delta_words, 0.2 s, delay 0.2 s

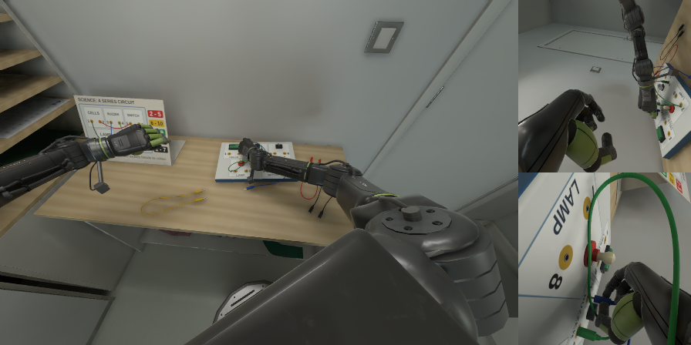R -34 585 641, 34 53 78, -91 -4 42, 0, tips 17 35 106, 19 57 108, 6 45 65, -10 42 58, -22 41 53. L -315 381 443, 38 56 73, -86 50 7, 10, tips 18 -29 106, 18 -65 107, 7 -43 74, -10 -40 67, -21 -39 60. Base. Head -29 50. Camera 641, 0 77 64, 100 0 0

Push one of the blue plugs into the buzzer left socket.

R right 1 down 7 near 1 close 1t502515492i503486491m500500498r500501498l500501500 L right 0 open 1t500501500i500500500m500500500l500500500 E500500
